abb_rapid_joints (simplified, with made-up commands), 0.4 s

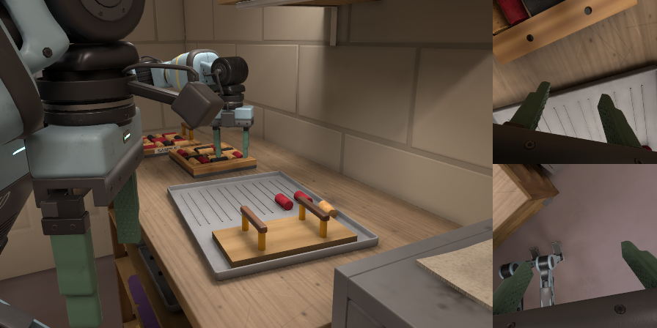R joints 144 73 -80 119 -70 112 -130, 403 -364 192, 0 0 -100, 0 -100 0, 110. L joints 136 66 -94 107 -84 94 -60, 494 366 79, 0 0 -100, 98 -19 0, 60. Torso joints 276. Base. Camera 510 -666 369, 2 95 -30, 100 -3 -2
T_ROB_R: MoveAbsJ [144.1,73.3,-79.6,119.2,-70.3,111.8,-129.7], v10, fine, tool0;
T_ROB_R: g_MoveTo 110.0;
T_ROB_L: MoveAbsJ [136.1,66.3,-94.1,107.3,-83.7,94.4,-59.9], v10, fine, tool0;
T_ROB_L: g_MoveTo 60.2;
Set_torso [276.1];
Set_base [0.0,0.0,0.0];

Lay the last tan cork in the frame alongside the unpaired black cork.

T_ROB_L: MoveAbsJ [134.2,53.6,-93.2,98.4,-83.9,93.1,-73.9], v200, fine, tool0;
Set_base [-0.1,0.0,0.0];
